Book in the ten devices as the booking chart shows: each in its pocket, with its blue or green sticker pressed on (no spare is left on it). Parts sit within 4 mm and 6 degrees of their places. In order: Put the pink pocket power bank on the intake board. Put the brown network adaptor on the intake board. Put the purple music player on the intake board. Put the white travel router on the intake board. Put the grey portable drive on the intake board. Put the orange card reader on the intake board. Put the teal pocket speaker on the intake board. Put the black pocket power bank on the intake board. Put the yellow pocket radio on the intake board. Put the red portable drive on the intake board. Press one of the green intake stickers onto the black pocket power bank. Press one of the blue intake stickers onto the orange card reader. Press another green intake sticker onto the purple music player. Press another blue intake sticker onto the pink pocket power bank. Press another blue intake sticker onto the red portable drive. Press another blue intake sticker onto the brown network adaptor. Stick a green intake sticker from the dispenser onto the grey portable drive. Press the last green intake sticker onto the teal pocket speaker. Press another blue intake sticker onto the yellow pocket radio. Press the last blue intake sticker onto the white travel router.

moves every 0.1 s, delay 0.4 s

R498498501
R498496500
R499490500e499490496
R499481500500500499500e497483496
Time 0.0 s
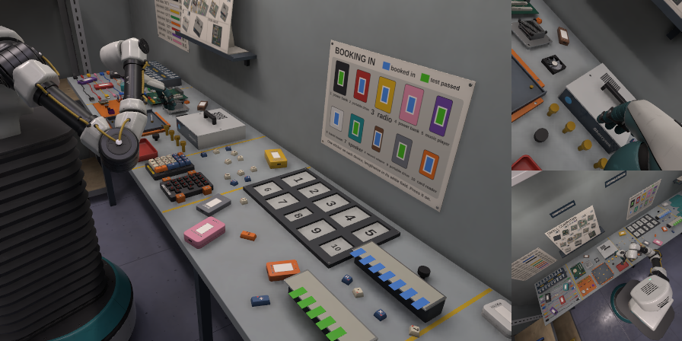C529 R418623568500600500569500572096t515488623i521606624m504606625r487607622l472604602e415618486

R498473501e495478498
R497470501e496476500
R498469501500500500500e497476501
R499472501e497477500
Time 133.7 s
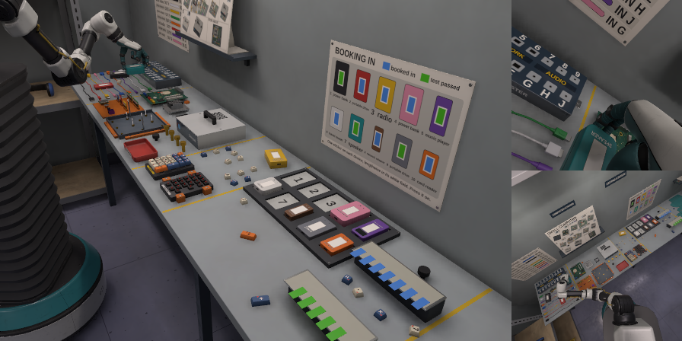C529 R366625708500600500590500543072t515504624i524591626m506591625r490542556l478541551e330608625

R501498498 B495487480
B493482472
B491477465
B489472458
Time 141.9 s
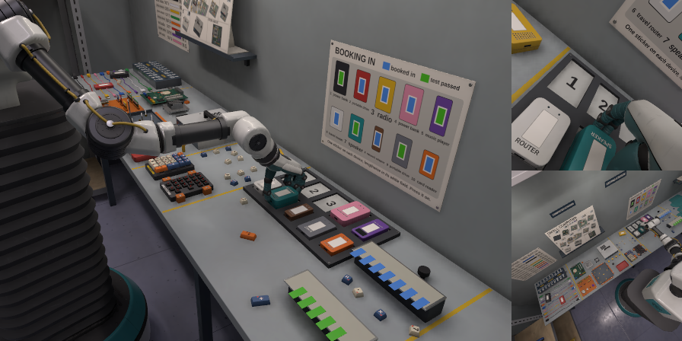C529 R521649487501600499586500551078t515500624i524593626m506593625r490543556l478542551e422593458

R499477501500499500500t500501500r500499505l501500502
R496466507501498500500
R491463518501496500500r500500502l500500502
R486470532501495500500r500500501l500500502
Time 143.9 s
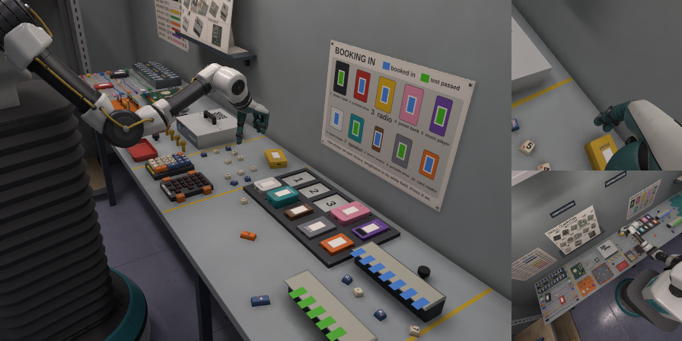C529 R497635552500600500562500579091t515494624i524600626m507600625r490540566l478539560e415606495

R484498541500494499500
R489498528500496500500
R494498513
hold
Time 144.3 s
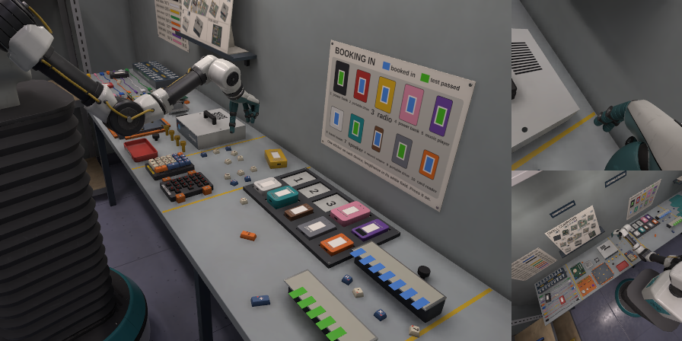C529 R489635573500600500552500585091t515494624i524600626m507600625r490540566l478539560e411604513

hold
hold
hold
B501503503
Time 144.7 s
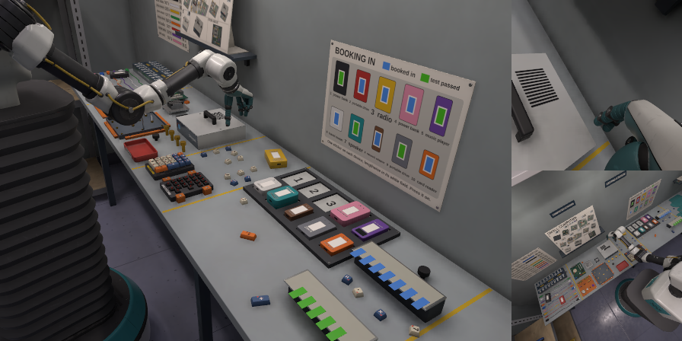C529 R485635585500600500547500588091t515494624i524600626m507600625r490540566l478539560e409601522

B504512513
B508525528
B511537541
B514547552
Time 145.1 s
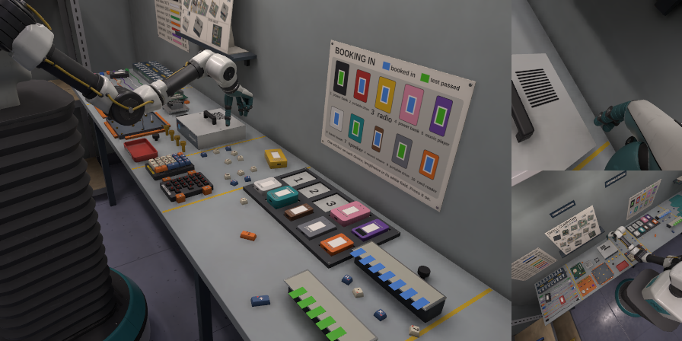C529 R485635585500600500547500588091t515494624i524600626m507600625r490540566l478539560e409601522

B516555560
B517558564
B517558565
B516557563
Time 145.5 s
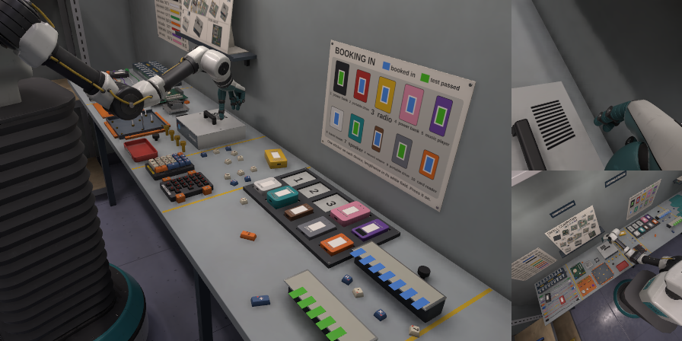C529 R475635605500600500540500592091t515494624i524600626m507600625r490540566l478539560e404601537

B514551557
B512541547
B509530535
R502498497501500500500 B506518521
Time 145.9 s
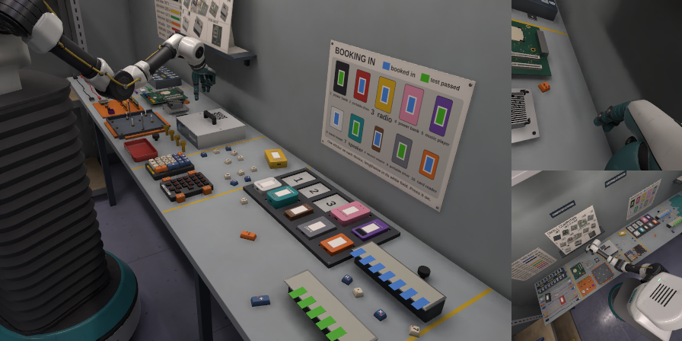C529 R443635654500600499522500598091t515494624i524600626m507600625r490540566l478539560e386601573

B503507509
B506506508
R501499499 B514512518
B523520532
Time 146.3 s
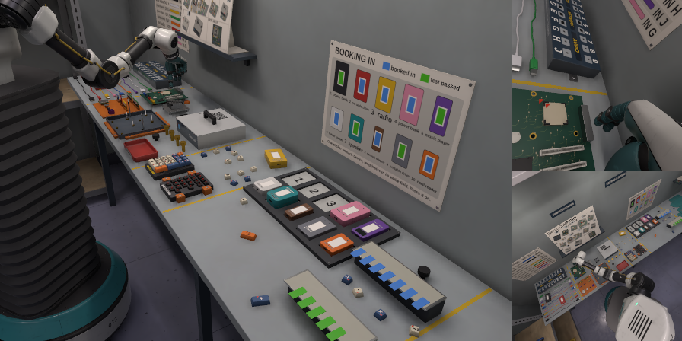C529 R412635687501600499507501600091t515494624i524600626m507600625r490540566l478539560e369602598

B530528543
B536535551
B540539557
B541539560
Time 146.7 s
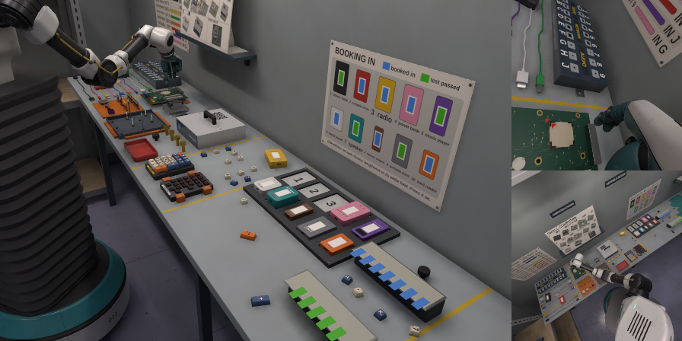C529 R406635694500600501503499600091t515494624i524600626m507600625r490540566l478539560e365601605

B541539560
B539537556
B535534551
B529528543
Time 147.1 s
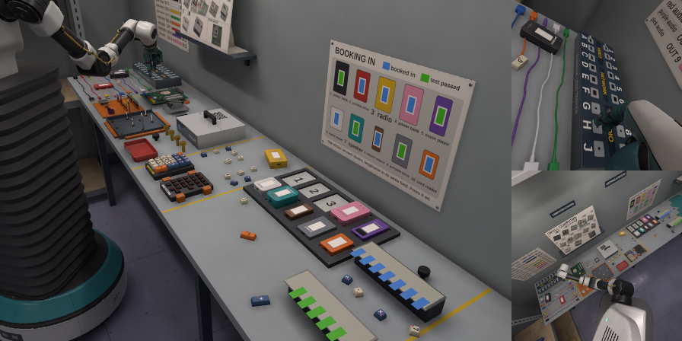C529 R376635730500600500488500599091t515494624i524600626m507600625r490540566l478539560e349601635

B523521533
B515513521
B506505509
hold
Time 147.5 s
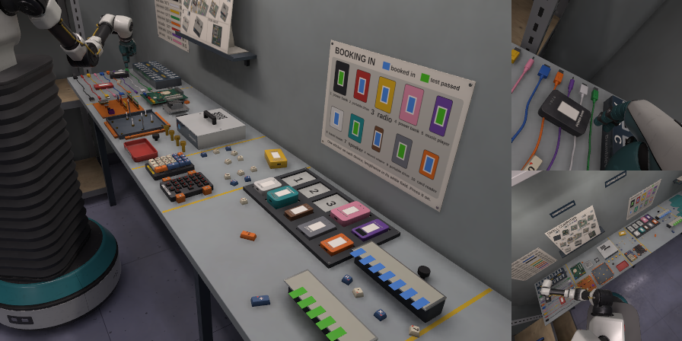C529 R338635763500600500471500596091t515494624i524600626m507600625r490540566l478539560e328602664

hold
hold
hold
hold
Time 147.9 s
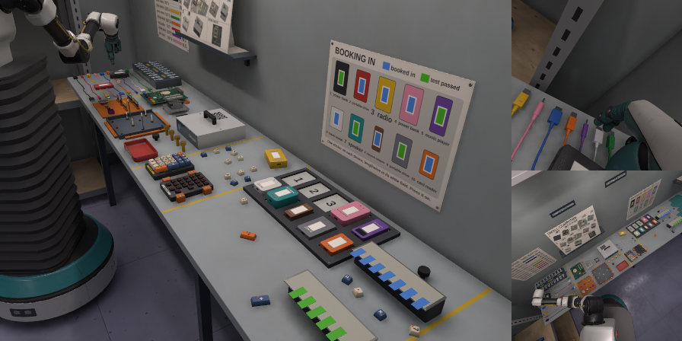C529 R320635774501600500465500594091t515494624i524600626m507600625r490540566l478539560e317602674

hold
hold
hold
hold
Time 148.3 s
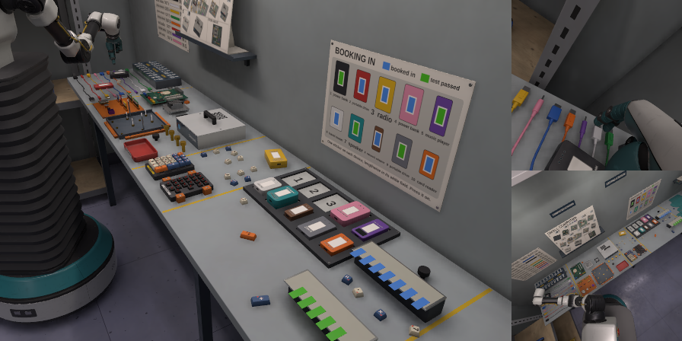C529 R321635773500600500465500594091t515494624i524600626m507600625r490540566l478539560e318601675

hold
R507509503500501500500t500506500i500496500m500494500
R514520505500502500500t500512500i500490500m500488500
R514530504i500490499
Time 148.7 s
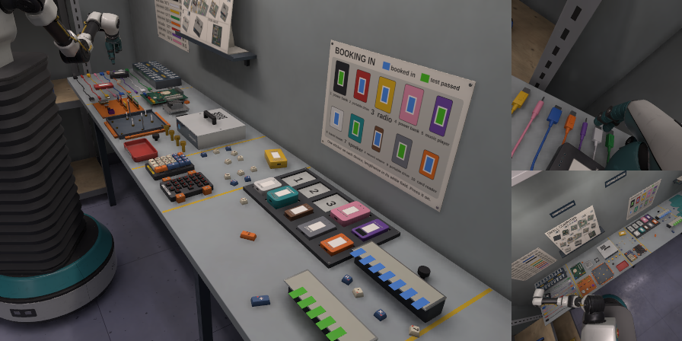C529 R321635773500600500465500594091t515494624i524600626m507600625r490540566l478539560e317601675

R508533502t500504500i500497499m500495500
R502530500t500502500i500497500m500498500
R499521499t500505500i500499500m500497500l501500499
R498510499t500501500i500499500m500499500l501500500
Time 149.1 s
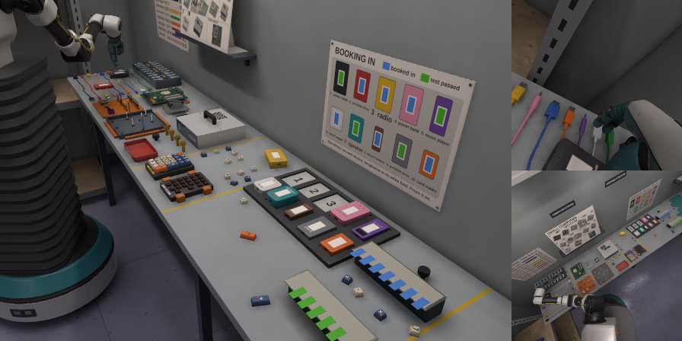C529 R323639774500600500466500594080t515499625i524595626m506594625r490540566l478539560e319601675

Rt500506500i500497500m500497500r500500499l500500499
Rt500498500i500499500m500501500r499500500l500500501
R499498499l500500501
Rt500497500r500500501l501500500
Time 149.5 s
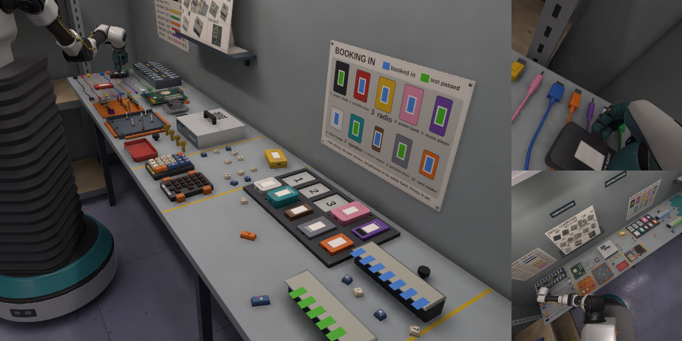C529 R326651775500600500466500594068t515506624i524589626m506588625r490540566l479539560e320601675

Rt500504500i500495500m500495500
Rm500495500
Ri500495500m500495500
Rt500504500i500495500m500495500
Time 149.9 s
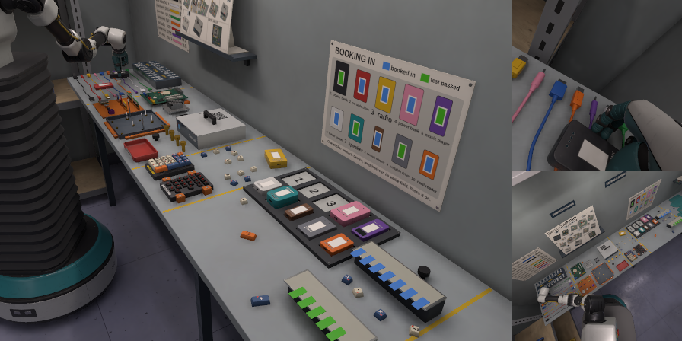C529 R326652775500600500466500594066t515506625i524587625m506588625r490540566l479539560e320601675

Rt500504500i500495500m500495500
Rt500504500i500495500m500495500
Rt500505500i500498500m500497500r500500499
Rt501519498i499492499m500492498r500500497l500500498
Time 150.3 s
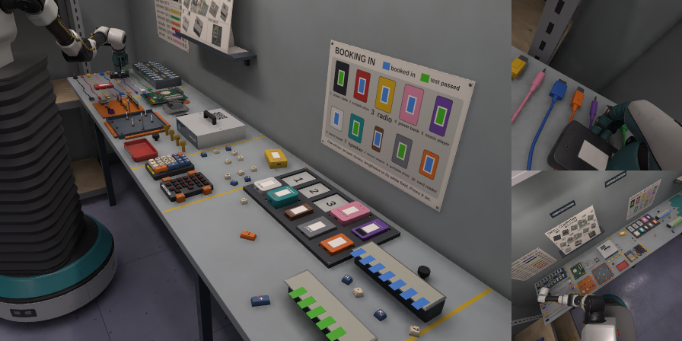C529 R325652775500600500466500594057t515510625i524582625m506583626r490540566l479539560e320601675

Rt502531494i499487498m499487496l500500497
Rt503533492i499484497m499485495r500500497
R499492499t503534491i499482497m499482495r500500497l501500497
R499480499r500500497
R500467498r500500497l501501498
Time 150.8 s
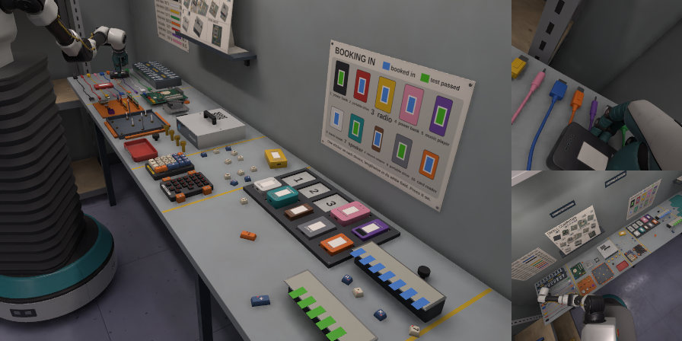C529 R326652775500600500466500594051t515513625i524579625m506579626r490540565l479539558e320601675

R503459497r500500497l500500498
R509459493500498500500
R518461488500497500500r500501497l500500498
R528466482500496500500
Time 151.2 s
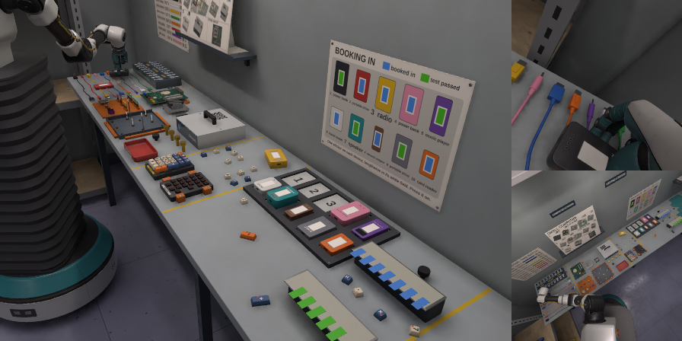C529 R325648775500600500466500594050t515514624i524579625m506579625r490540561l480539555e320601675

R534472478500495500500
R534477478499495500500r499501499l500501499
R528482481499496500500
R518487487500497500500
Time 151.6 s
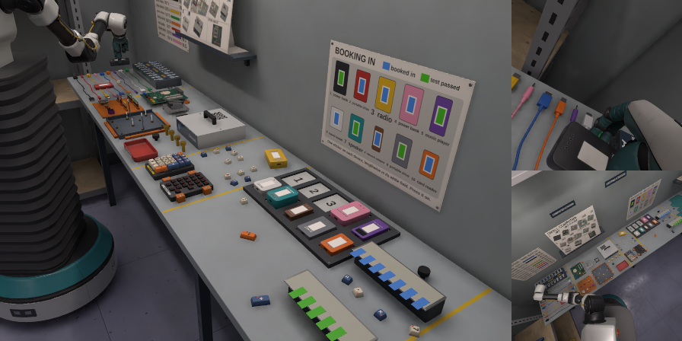C529 R331633772500600500464500593050t515514624i524579625m506579625r491540558l479539553e324601675

Rt502534491r500502499l500501499
R501496498
hold
hold
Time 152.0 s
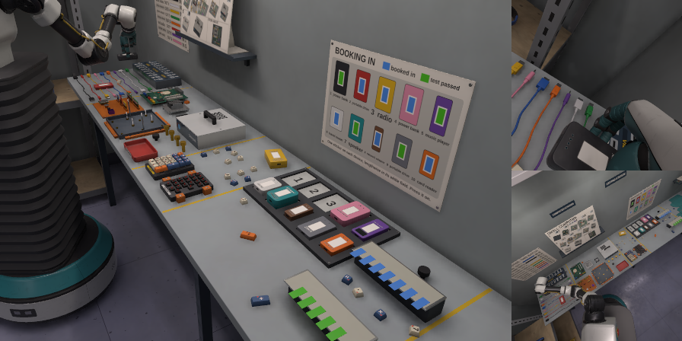C529 R343626765500600500459500591050t515514624i524579625m506579625r490541557l479540552e336601671

hold
B497498500
B493496499
B487493498
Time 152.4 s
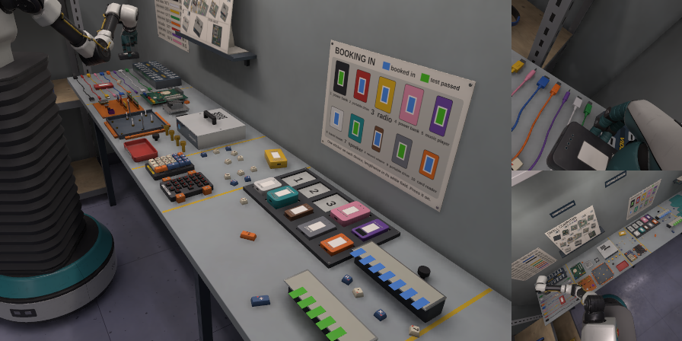C529 R344625764500600500458500591050t515514624i524579625m506579625r490543556l478541551e339601670

B482490497
B477486497
B473484496
B468481495
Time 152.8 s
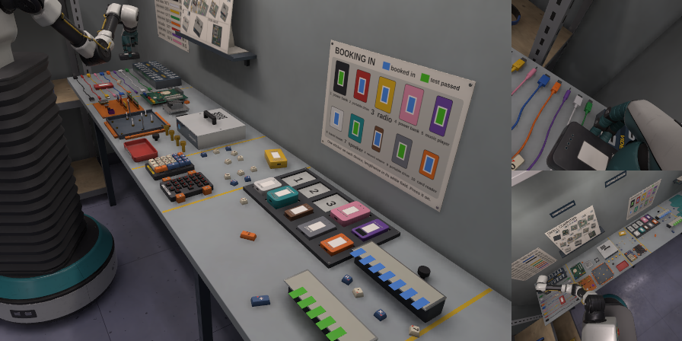C529 R346625762500600500458500591050t515514624i524579625m506579625r490543556l478541551e340601668

B464479495
B461478494
B459476494
B457475493
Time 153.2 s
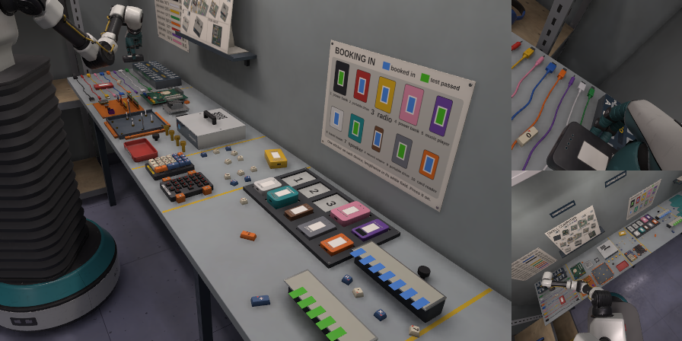C529 R354625750500600500459500591050t515514624i524579625m506579625r490543556l478541551e347601658

B454474493
B453473493
B452472493
B452472493
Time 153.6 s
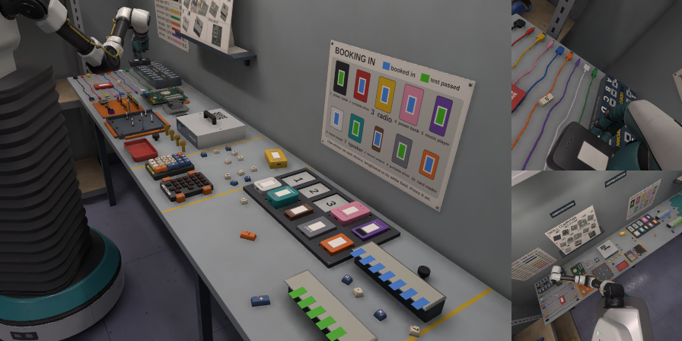C529 R367625732500600500461500592050t515514624i524579625m506579625r490543556l478541551e357601640

B452473493
B454474493
B456475493
B458475494
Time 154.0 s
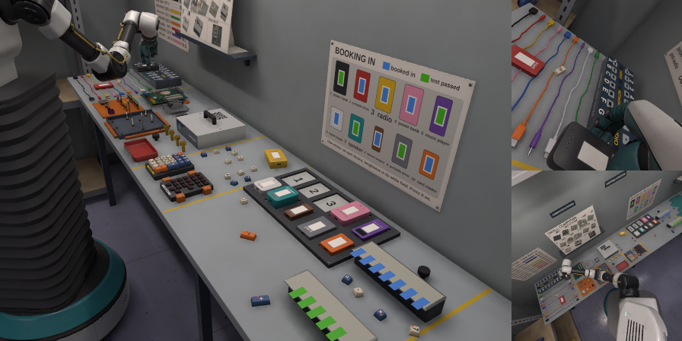C529 R382625709500600500463500593050t515514624i524579625m506579625r490543556l478541551e370601618

B461477495
R499498499 B465480495
B469482495
B473484496
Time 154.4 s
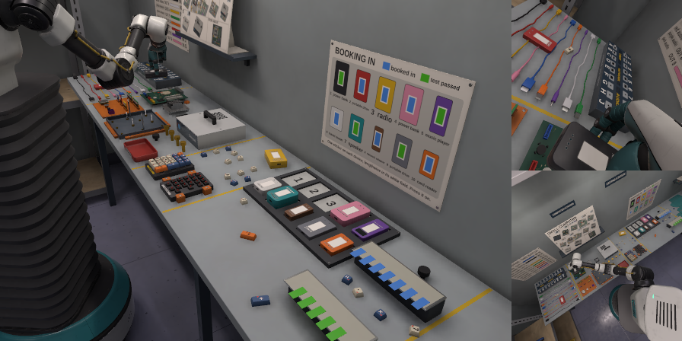C529 R396625687500600500465500593050t515514624i524579625m506579625r490543556l478541551e382601596

B477486497
B482489497
B487492498
B492496499
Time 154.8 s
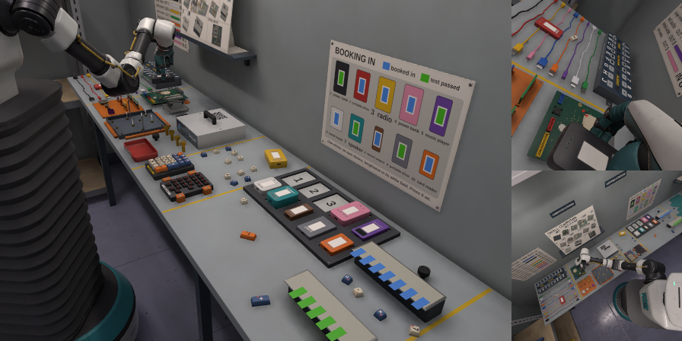C529 R406625670500600500466500594050t515514624i524579625m506579625r490543556l478541551e391601578

B496498499
B497498499
B494496499
B490492499
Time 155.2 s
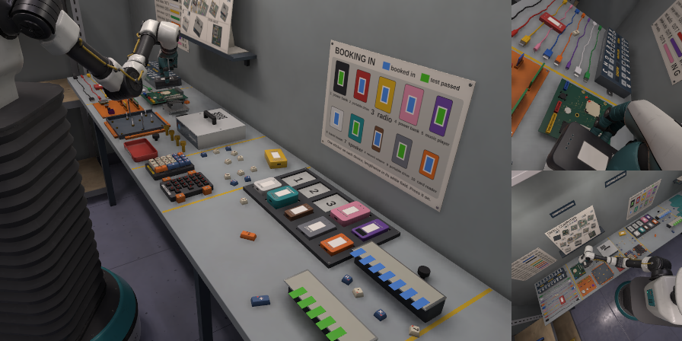C529 R411625662500600500467500594050t515514624i524579625m506579625r490543556l478541551e396601569

B485488498
B480485497
B477483496
B474481496
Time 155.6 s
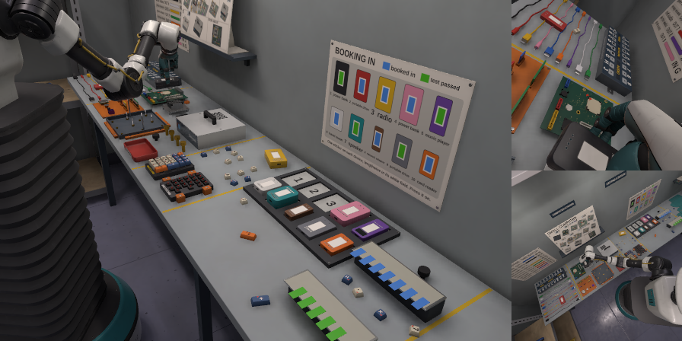C529 R412625660500600500467500594050t515514624i524579625m506579625r490543556l478541551e397601567

B470478496
B467476495
Rt502534491i498481496m500483495 B465474495
B463472494
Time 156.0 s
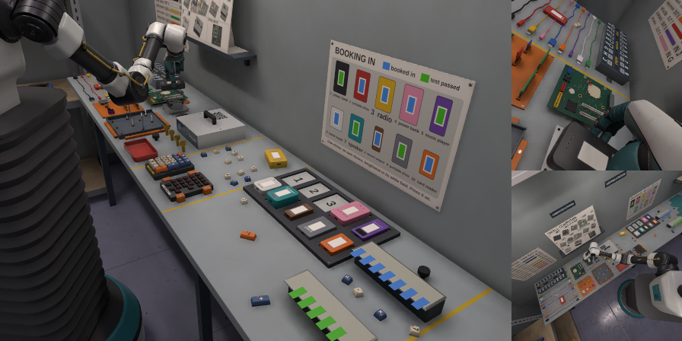C529 R420625649500600500468500595050t515514624i524579625m506579625r490543556l478541551e403601557

B461471494
B459470494
B458469494
B458469493
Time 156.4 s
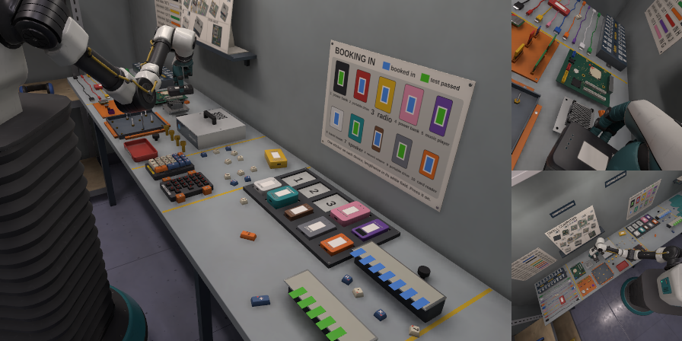C529 R431625632500600500469500595050t515514624i524579625m506579625r490543556l478541551e413601541

B458469493
B459470494
B459470494
B461471494
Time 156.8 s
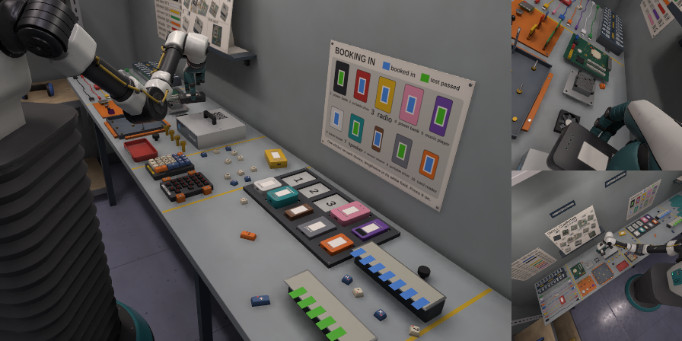C529 R445625611500600500471500596050t515514624i524579625m507579625r490543556l478541551e425601521

B462472494
B465474495
B468476495
B471478495
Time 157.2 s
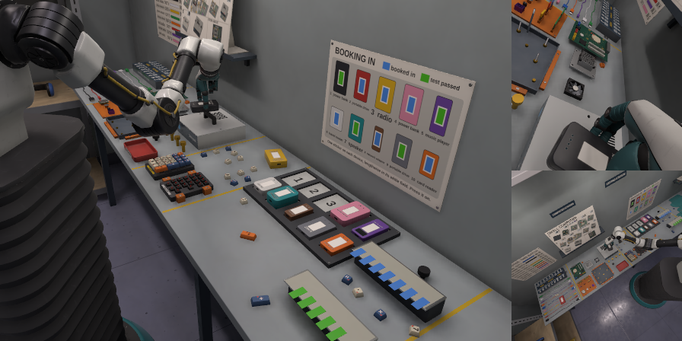C529 R459625590500600500473500596050t515514624i524579625m507579625r490543556l478541551e436601500

B474481496
B477484497
B481486497
B485488498
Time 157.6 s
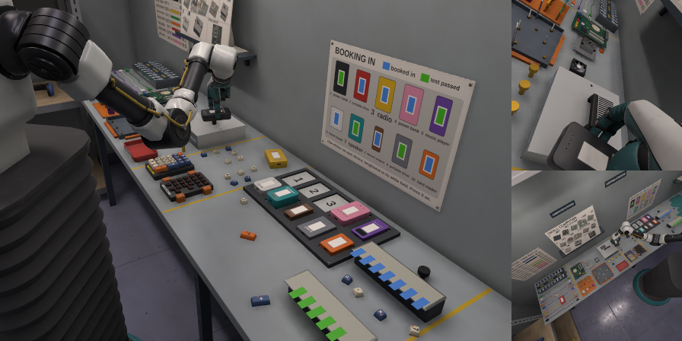C529 R470625571500600500474500597050t515514624i524579625m507579625r490543556l478541551e446601482

B489492498
B493495499
hold
hold
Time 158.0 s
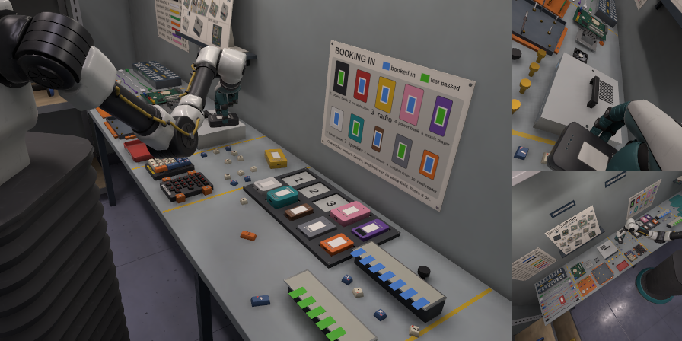C529 R476625560500600500475500597050t515514624i524579625m507579625r490543556l478541551e453601470

hold
hold
hold
hold
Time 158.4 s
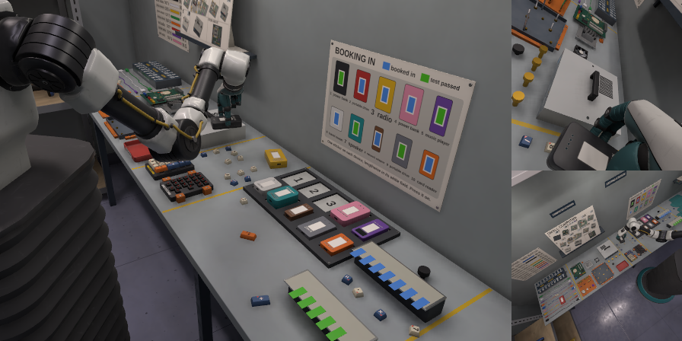C529 R478625557500600500476500597050t515514624i524579625m507579625r490543556l478541551e455601466

hold
hold
hold
R511500489500498500500
